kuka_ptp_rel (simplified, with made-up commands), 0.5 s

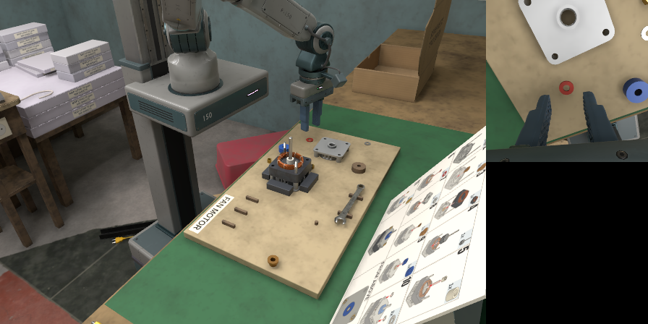R joints 46 55 72 132 -72 55 -96, 424 65 70, 0 0 -100, -17 -99 0, 33. Torso joints 527. Camera 890 -704 545, -57 61 -55, 75 65 -5

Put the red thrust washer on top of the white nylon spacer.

PTP_REL {A1 -0.76, A2 0.57, A3 -0.87, A4 -0.25, A5 -0.46, A6 -0.18, A7 0.25}
